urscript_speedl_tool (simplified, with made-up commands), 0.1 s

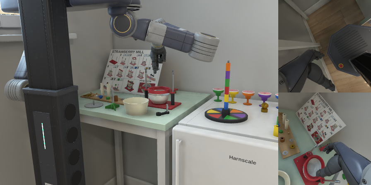R 77 179 1282, 0 100 3, 8 -3 100, 71, tips 15 4 126, 24 90 126, 6 90 126, -10 40 66, -21 39 59. L -412 640 1164, -23 74 -63, -26 -67 -70, 96, tips 15 12 123, 21 -106 124, 4 -106 125, -13 -107 122, -28 -104 102. Base. Camera 1218, -1 23 97, 100 3 0

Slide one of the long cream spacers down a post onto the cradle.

right: speedl(in_tool([0.151, 0.015, -0.150, 0.00, 0.00, -0.14]), a=5)
right: rq_move(97)
right: set_thumb([0.008, 0.049, -0.002])
right: set_index([0.000, -0.019, -0.001])
right: set_middle([0.000, -0.040, 0.000])
right: set_ring([0.000, 0.000, 0.000])
right: set_little([0.000, 0.000, 0.000])
left: speedl(in_tool([0.000, 0.000, 0.000, 0.00, 0.00, 0.00]), a=5)
left: rq_move(0)
left: set_thumb([0.000, 0.000, 0.000])
left: set_index([0.000, 0.000, 0.000])
left: set_middle([0.000, 0.000, 0.000])
left: set_ring([0.000, 0.000, 0.000])
left: set_little([0.000, 0.000, 0.000])
set_base([0.000, 0.000, 0.00])
